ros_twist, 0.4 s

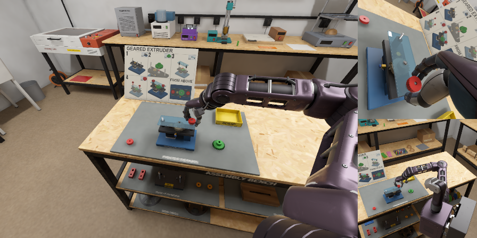R 470 -242 129, -1 0 -100, 97 23 -1, 31, tips 13 18 104, 20 61 105, 5 62 105, -8 34 52, -18 33 47. Base. Head -24 42. Camera 127 -37 492, 68 -30 -67, -40 -92 0

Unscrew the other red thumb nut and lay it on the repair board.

twist: {linear: {x: 0.003, y: 0.003, z: -0.001}, angular: {x: 0.01, y: 0.01, z: -2.06}}
gripper: {position: 0.032}
thumb: {thumb_x: 0.000, thumb_y: 0.000, thumb_z: 0.000}
index: {index_x: 0.000, index_y: 0.000, index_z: 0.000}
middle: {middle_x: 0.000, middle_y: 0.000, middle_z: 0.000}
ring: {ring_x: 0.000, ring_y: 0.000, ring_z: 0.005}
little: {little_x: 0.001, little_y: 0.000, little_z: 0.003}
cmd_vel: {linear: {x: 0.000, y: 0.000}, angular: {z: 0.000}}
head: {pan: 0.00, tilt: 0.00}
